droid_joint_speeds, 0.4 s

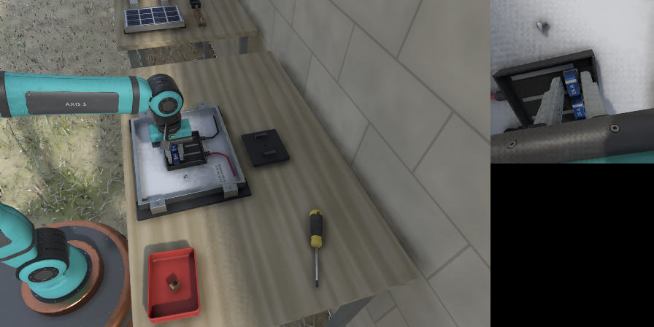R joints 11 -11 118 0 73 -81, 522 -91 27, 0 0 -100, -94 34 0, 23. Camera 293 -721 734, 41 52 -75, 80 -60 3

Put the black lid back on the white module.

[0.00, -0.02, -0.09, 0.01, 0.06, 0.22, 0.79]
